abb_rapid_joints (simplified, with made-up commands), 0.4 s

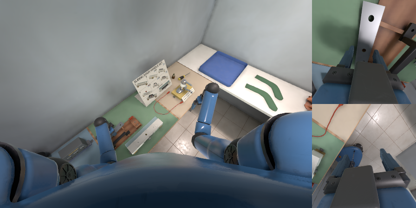R joints 24 13 101 0 -115 -24, 468 -387 968, 0 0 -100, 0 -100 0, 94. L joints 22 -3 91 0 -87 -64, 389 340 799, 0 1 -100, -67 -74 -1, 59. Torso joints 774. Base. Camera 98 -7 1684, 51 -5 -86, -10 -100 0
T_ROB_R: MoveAbsJ [23.8,13.3,101.2,0.0,-114.6,-23.8], v10, fine, tool0;
T_ROB_R: g_MoveTo 94.0;
T_ROB_L: MoveAbsJ [21.8,-3.3,90.7,-0.2,-87.1,-63.8], v10, fine, tool0;
T_ROB_L: g_MoveTo 59.1;
Set_torso [773.9];
Set_base [0.0,0.0,0.0];

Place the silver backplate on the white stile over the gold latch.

T_ROB_L: MoveAbsJ [21.9,-3.2,88.9,-0.2,-85.4,-63.9], v30, fine, tool0;
Set_base [0.0,-0.1,0.0];
